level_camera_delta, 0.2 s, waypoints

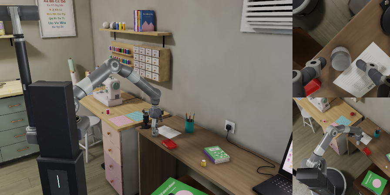R 63 832 1710, 1 100 3, 22 -3 98, 67, tips 0 -46 176, 30 121 160, 0 44 178, -30 122 160. Base. Camera 902, 0 32 95, 100 1 0

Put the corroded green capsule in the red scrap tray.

R497471505500498500495t500501500i500504497m500499500r500503498 B500500500
